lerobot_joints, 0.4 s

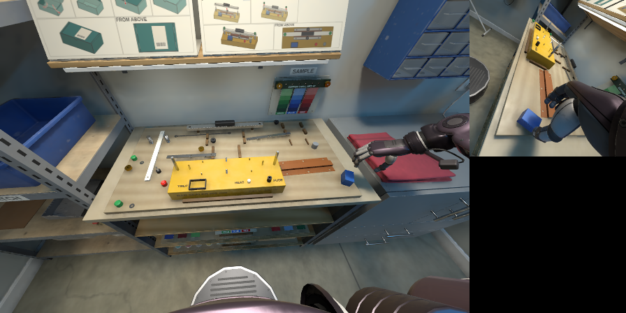R joints 100 82 -109 68 131 -76 -84, 417 -476 125, 0 0 -100, 47 88 0, 46, tips 13 10 104, 18 68 105, 3 69 105, -10 69 102, -23 70 92. Torso joints 685. Base. Camera 128 -16 544, 66 -4 -75, -7 -100 -1
{"j1.pos": 100.5, "j2.pos": 82.3, "j3.pos": -109.1, "j4.pos": 67.9, "j5.pos": 131.5, "j6.pos": -76.0, "j7.pos": -83.9, "grip.pos": 57, "thumb_x.pos": 12.7, "thumb_y.pos": 10.1, "thumb_z.pos": 104.2, "index_x.pos": 17.7, "index_y.pos": 68.4, "index_z.pos": 105.4, "middle_x.pos": 3.4, "middle_y.pos": 68.7, "middle_z.pos": 105.3, "ring_x.pos": -10.4, "ring_y.pos": 69.2, "ring_z.pos": 102.2, "little_x.pos": -23.4, "little_y.pos": 70.4, "little_z.pos": 92.0, "t1.pos": 685.1, "forward.pos": 0.0, "left.pos": 0.0, "turn_left.pos": 0.0}

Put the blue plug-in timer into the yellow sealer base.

{"j1.pos": 100.2, "j2.pos": 82.1, "j3.pos": -109.1, "j4.pos": 67.1, "j5.pos": 131.9, "j6.pos": -76.1, "j7.pos": -84.6, "grip.pos": 57, "thumb_x.pos": 12.8, "thumb_y.pos": 9.8, "thumb_z.pos": 104.2, "index_x.pos": 17.6, "index_y.pos": 68.6, "index_z.pos": 105.4, "middle_x.pos": 3.4, "middle_y.pos": 68.9, "middle_z.pos": 105.3, "ring_x.pos": -10.4, "ring_y.pos": 69.3, "ring_z.pos": 102.3, "little_x.pos": -23.5, "little_y.pos": 70.9, "little_z.pos": 92.2, "t1.pos": 685.2, "forward.pos": 0.0, "left.pos": 2.3, "turn_left.pos": 0.0}
